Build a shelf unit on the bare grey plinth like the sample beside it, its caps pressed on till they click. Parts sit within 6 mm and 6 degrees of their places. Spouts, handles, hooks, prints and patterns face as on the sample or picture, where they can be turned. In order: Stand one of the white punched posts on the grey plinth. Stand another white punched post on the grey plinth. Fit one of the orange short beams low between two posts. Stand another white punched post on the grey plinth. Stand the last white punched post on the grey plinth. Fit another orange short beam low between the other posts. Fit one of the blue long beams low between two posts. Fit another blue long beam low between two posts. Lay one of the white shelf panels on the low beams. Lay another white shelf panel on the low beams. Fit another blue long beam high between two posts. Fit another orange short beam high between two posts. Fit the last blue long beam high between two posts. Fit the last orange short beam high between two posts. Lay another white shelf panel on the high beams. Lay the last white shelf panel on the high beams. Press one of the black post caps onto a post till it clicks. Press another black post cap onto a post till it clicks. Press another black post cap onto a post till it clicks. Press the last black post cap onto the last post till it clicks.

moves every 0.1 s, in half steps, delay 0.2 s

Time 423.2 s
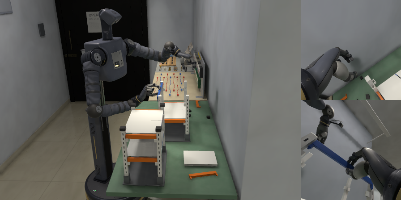C521 R505653685599500485501400504015t515531624i523561625m506560625r490543556l478542551e406663630 L561628724522594475407529524040t515480624i523426625m506426625r490460566l478461560e516625814

R502504498496494501500
R502504500496494501500
R502504500496494501500
hold
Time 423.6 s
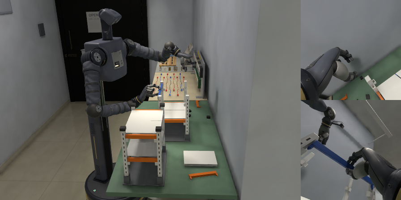C521 R506654685599500489501400506015t515531624i523561625m506560625r490543556l478542551e406662628 L561628724522594475407529524040t515480624i523426625m506426625r490460566l478461560e516625814

R500500500500498498500
R500500500
hold
hold
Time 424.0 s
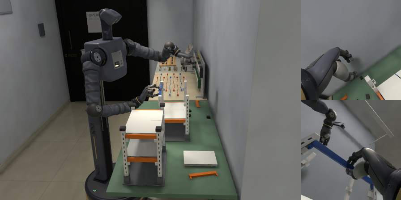C521 R506654685600499491500400507015t515531624i523561625m506560625r490543556l478542551e406661628 L561628724522594475407529524040t515480624i523426625m506426625r490460566l478461560e516625814

R500498500500498500500
R500498498502496500500
hold
R498500498502498500500
hold
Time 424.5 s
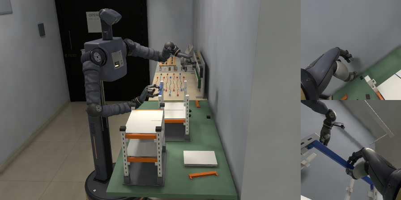C521 R506654684600499493500400507015t515531624i523561625m506560625r490543556l478542551e407661627 L561628724522594475407529524040t515480624i523426625m506426625r490460566l478461560e516625814

R500500500
hold
hold
R500502500
R500506500
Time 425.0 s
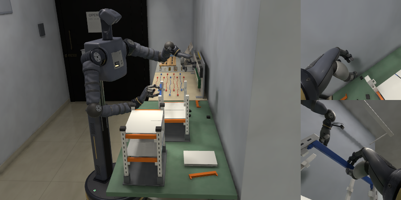C521 R506654684600499493500400506015t515531624i523561625m506560625r490543556l478542551e407661627 L561628724522594475407529524040t515480624i523426625m506426625r490460566l478461560e516625814

R498508500
R498510500
R500510500
R500508500
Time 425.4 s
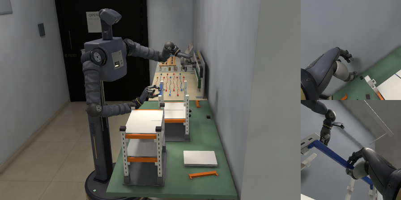C521 R506656684600499493500400506015t515531624i523561625m506560625r490543556l478542551e407661627 L561628724523594475407529524040t515480624i523426625m506426625r490460566l478461560e516625814

Rt499516495i500492498m500494498
hold
hold
hold
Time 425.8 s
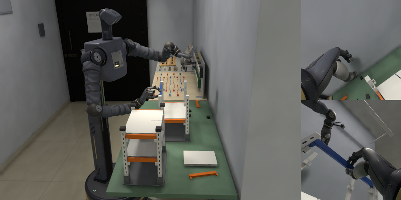C521 R506657684600499493500400506015t516531624i525562626m506561625r490543556l478542551e407661628 L561628724523594475407529524040t515480624i523426625m506426625r490460566l478461560e516625814

hold
R500498500502498502500
R500496500504498501500
R500496500504500499500
R500496500
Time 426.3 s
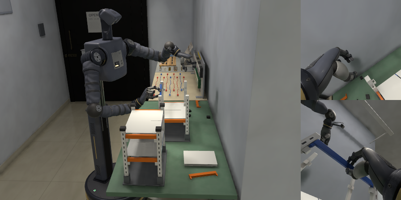C521 R506657684600500494500400504015t516531624i525562626m506561625r490543556l478542551e406661628 L561628724522594475407529524040t515480624i523426625m506426625r490460566l478461560e516625814

R500496500502502500500
R502496500
R504498499500504500500
R504500499
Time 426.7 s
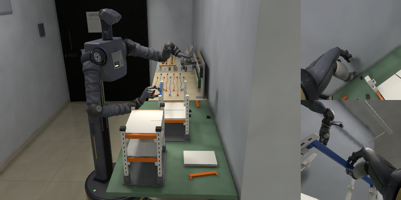C521 R506656685600500493500400502015t515531624i525561626m506561625r490543556l478542551e407662628 L561628724522594475407529524040t515480624i523426625m506426625r490460566l478461560e516625814

R502502500498502500500
R500504500496500501500
R500504500496500499500
R500502500496500499500
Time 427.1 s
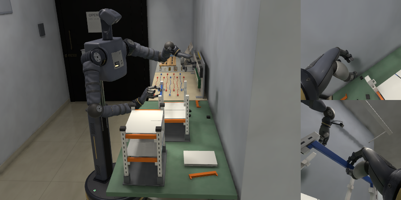C521 R507657685600500492500400504015t515531624i525561626m506561625r490543556l478542551e407662629 L561628724522594475407529524040t515480624i523426625m506426625r490460566l478461560e516625814

R500502500496500501500
hold
hold
hold
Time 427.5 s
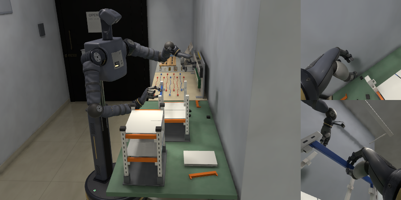C521 R507657685600500492500400506015t515531624i525561626m506561625r490543556l478542551e407662629 L561628724522594475407529524040t515480624i523426625m506426625r490460566l478461560e516625814

R500502498
R500506500
R498508500
R498510500
R500510500
R500508500
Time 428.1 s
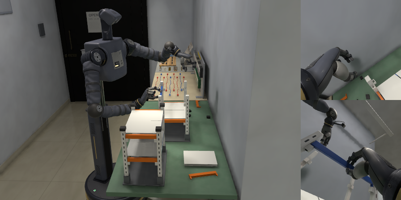C521 R507659685600500491500400506015t515531624i525561626m506561625r490543556l478542551e407662629 L561628724522594475407529524040t515480624i523426625m506426625r490460566l478461560e516625814

hold
hold
R500502500t500512497i498494498m500494498
Rt500504499i499498499m500498499
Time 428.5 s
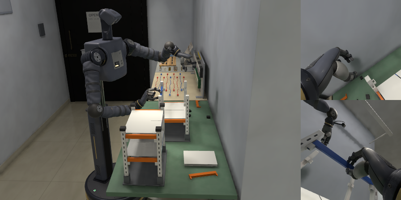C521 R507660684600500491500400506015t515531624i525562626m506561625r490543556l478542551e407662629 L561628724523594475407529524040t515480624i523426625m506426625r490460566l478461560e516625814

Rt500499500i500501500m500501500
Rt500498500i501502500m500502500
Rt500497500i501503500m500503500
Rt500496500i500504500m500504500
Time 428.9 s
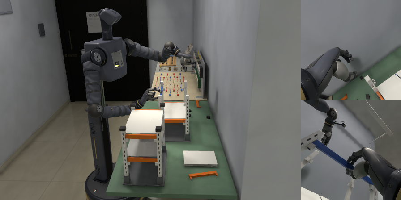C521 R507660685600500492500400506020t515529624i525564626m506563626r490543556l478542551e407662629 L561628724523594475407529524040t515480624i523426625m506426625r490460566l478461560e516625814

Rt500490500i499511499m500511499r500500503l500499502
Rt500492500i499509499r500499504l500498505
Rm500506500r500498507l500499504
Rr500499504
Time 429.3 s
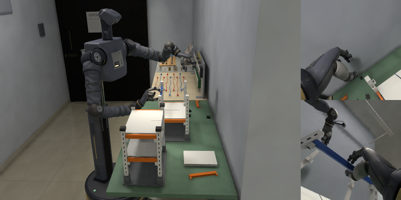C521 R507660684600500492500400506039t515521624i524574625m506574625r490542559l478540555e407662629 L561628724522594475407529524040t515480624i523426625m506426625r490460566l478461560e516625814

Rr500501503l500500502
Ri500499500r500500502
hold
Rr500500502l501500502
Rr500500502
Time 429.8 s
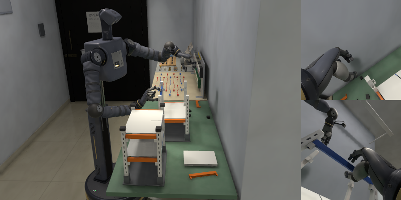C521 R507660684600500492500400506040t515520624i524574625m506574625r490541565l478540558e407662629 L561628724523594475407529524040t515480624i523426625m506426625r490460566l478461560e516625814

Rr500499501
R496500501r500499501l500499501 L503506506502498502500
R492500499 L508514511503496504500
R484500499 L514530522503494506500
R474500500500500502500 L522544535505494505500
R466500501499500506500 L530558548505494505500
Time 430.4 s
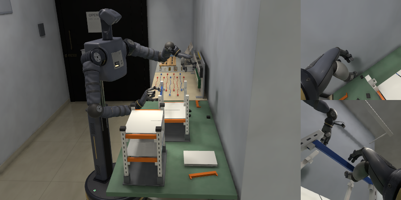C521 R506660684600500492500400506040t515520624i524574625m506574625r490540566l478539559e406662629 L562630725521595477406527523040t515480624i523426625m506426625r490460566l478461560e515625816

R462502504498502514500 L535568555505494505500
R465510512498504523500 L534572559505494505500
R469520521499506529500 L534572561505494505500
R474530526497506533500 L532574562505494505500
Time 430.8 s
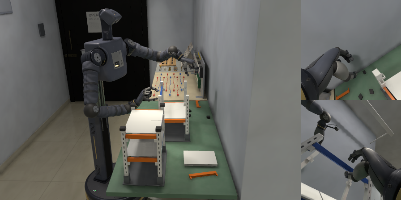C521 R498661685599508490508401507040t515520624i524574625m506574625r490540566l478539560e399661627 L569644736518597481404522519040t515480624i523426625m506426625r490460566l478461560e509626824

R478536530497506533500 L532574562505494505500
R481536531497506535500 L531574564505494505500
R481534531499508535500 L529574566505494505500
R481534531499508535500 L525572567505496505500e483490521
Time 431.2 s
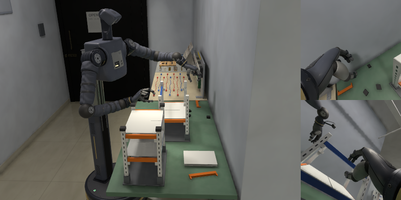C521 R493669691594531485532406508040t515520624i524574625m506574625r490540566l478539560e392664631 L576660750515598486403517516040t515480624i523426625m506426625r490460566l478461560e503625831

R483534531499508535500e488520536 L523572567505496505500e487490518
R483534531499510535500e492520540 L523572567505496505500
R483536531499510535500 L523572567505496505500
R483536531499510535500 L521570570505496505500
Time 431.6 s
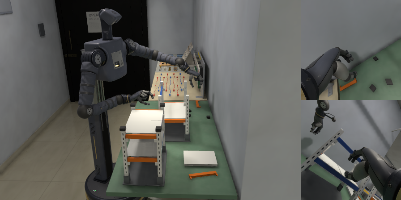C521 R488677697582554480556417505040t515520624i524574625m506574625r490540566l478539560e389668640 L581676764511599490402512513040t515480624i523426625m506426625r490460566l478461560e500624835

R483536531499510533500 L518570572505496505500
R482534529499510531500 L516568572505498505500
R484530527501510530500 L516566572505498505500
R489522520500510526500 L514568573507498505500
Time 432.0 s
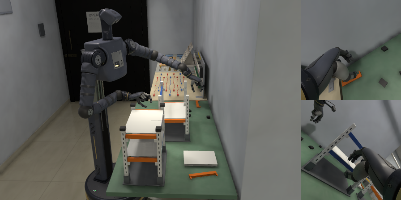C521 R484686704564572474575434500040t515520624i524574625m506574625r490540566l478539560e387672651 L586691780506600493401507511040t515480624i523426625m506426625r490460566l478461560e498625836

R494516513502508522500 L513568571507498505500
R497510507501506516500 L512564561505498505500
R498504502500504510500 L510558547505498503500
R500500500 L504550526505498503500
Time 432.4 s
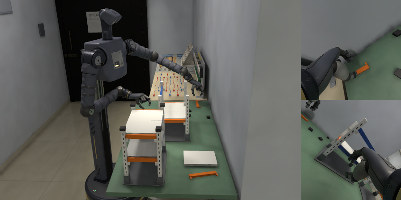C521 R481691708547583471586450494040t515520624i524574625m506574625r490540566l478539560e387674660 L589708797502600498401502510040t515480624i523426625m506426625r490460566l478461560e498628834

R500498500500502502500 L501542508
L500530500
L500520498
L500508500
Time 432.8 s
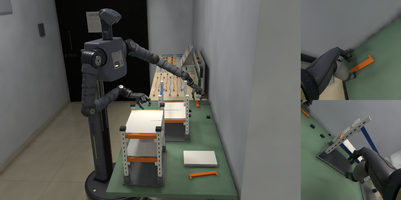C521 R481691708544585470587452493040t515520624i524574625m506574625r490540566l478539560e388675661 L590717801500600499400500509040t515480624i523426625m506426625r490460566l478461560e499633830

L500502500
hold
hold
hold
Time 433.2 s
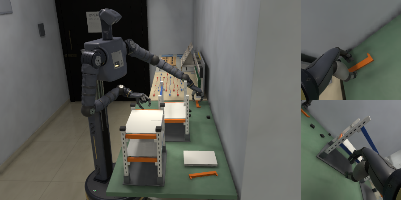C521 R481691708544585470587452493040t515520624i524574625m506574625r490540566l478539560e388675661 L590718801500600500400500509040t515480624i523426625m506426625r490460566l478461560e499633829

hold
hold
L500498498
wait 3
L498510500
L498520500
L498530500
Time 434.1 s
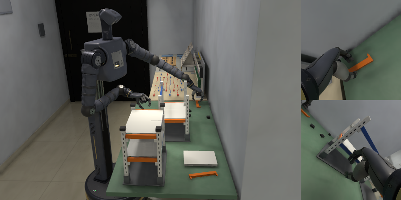C521 R481691708544585470587452493040t515520624i524574625m506574625r490540566l478539560e388675661 L590719800500600500400500509040t515480624i523426625m506426625r490460566l478461560e499634829

L500530500
L500524500
L500514500
hold
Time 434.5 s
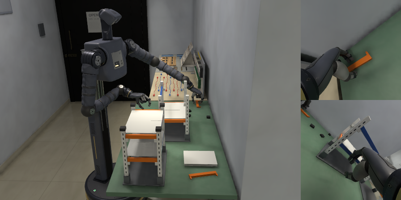C521 R481691708544585470587452493040t515520624i524574625m506574625r490540566l478539560e388675661 L589724800500600500400500509040t515480624i523426625m506426625r490460566l478461560e499637826

hold
hold
Lt500496500i500504500m500504500
L500502500t500488500i500512500m500512500
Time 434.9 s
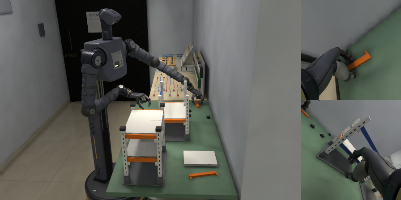C521 R481691708544585470587452493040t515520624i524574625m506574625r490540566l478539560e388675661 L589725801500600500400500509039t515480624i523426625m506426625r490460566l478461560e500637826

Lm500512500
Lt500488500i500510500m500510500
Lt501496499i500502499m500502499l501500499
Lt501490497i499504499m500503498r500500498l501500498
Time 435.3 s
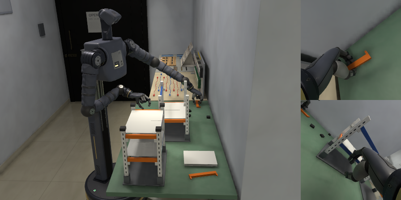C521 R481691708544584470587452493040t515520624i524574625m506574625r490540566l478539560e388675661 L589725800500600500400500509018t515471625i524438626m506438626r490460566l478461560e500637826

Lt502484495i499506498m500506497r500500497l501500497
Lt502484495i499507498r500500497
Lt501484495i499509497m499508497r500500497l500500497
Lr500500497
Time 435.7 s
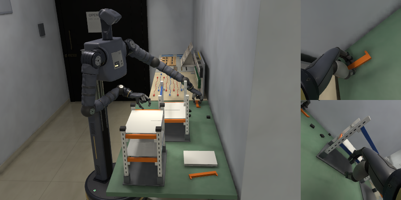C521 R481691708544585470587452493040t515520624i524574625m506574625r490540566l478539560e388675661 L589725801500600500400500509015t515469624i524438625m507438625r490460563l479461557e500637826

Lr500500497l500500498
Lr500500497l501499498
hold
Lr500499497l500499498
L500498500
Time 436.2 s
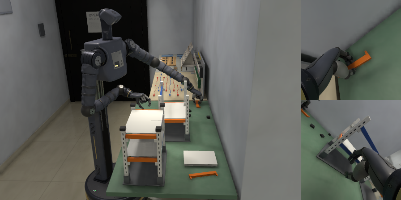C521 R481691708544585470587452493040t515520624i524574625m506574625r490540566l478539560e388675661 L589725800500600500400500509015t515469624i524439625m506439625r490460559l479460553e500637826

L500494500
L502486498r499499499l500499499
L499478496500498500500
L498468486499496504500
